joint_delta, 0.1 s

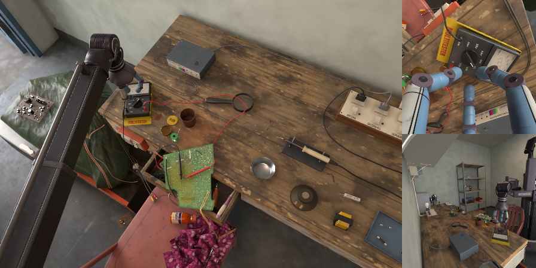R joints -67 276 276 -3 -90 -3, 443 912 111, 4 -1 -100, 33 94 0, 26, tips 0 -21 147, 18 10 147, -18 11 147. Torso joints 657. Camera 631 169 1059, 2 47 -88, 97 -22 -10

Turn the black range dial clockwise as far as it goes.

R500500500500500501499i500500500m500500500 T498
